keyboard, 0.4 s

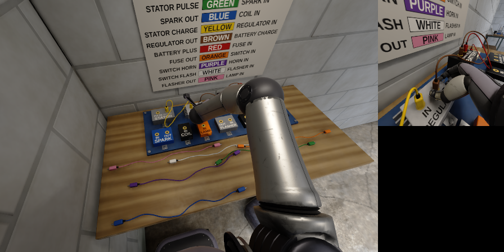R 58 554 580, -32 68 66, 87 -6 48, 15, tips 13 20 104, 13 59 105, 6 36 59, -8 34 53. Base. Head -14 52. Camera 613, 0 78 62, 100 0 0

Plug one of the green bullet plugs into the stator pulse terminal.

> d10 r14 s9 k1 j2 x1 middle 0 0 1 ring 0 0 1
